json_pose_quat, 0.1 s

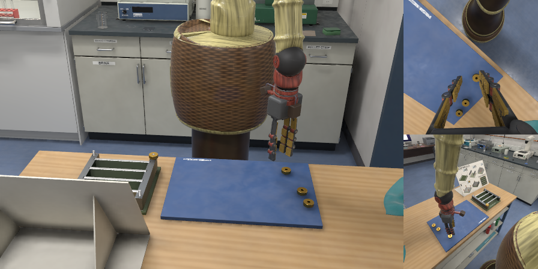R 289 -409 91, -1 0 -100, 56 83 0, 46. Base. Camera 407 -1542 749, -27 84 -48, 95 30 0
{"arm": {"position": [0.289, -0.409, 0.091], "rotation": [0.004, -0.295, -0.956, 0.001], "gripper": 0.046}, "base": [0.000, 0.000, 0.000]}

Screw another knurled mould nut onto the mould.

{"arm": {"position": [0.312, -0.404, 0.076], "rotation": [0.000, -0.223, -0.975, -0.002]}}
